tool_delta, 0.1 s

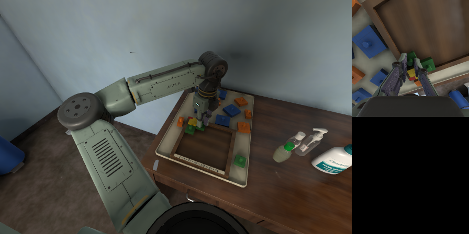R 106 465 413, 0 100 0, -74 0 -67, 17. Base. Camera 516, 0 73 69, 100 0 0

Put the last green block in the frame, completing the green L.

R500500497500500500509 B500500500
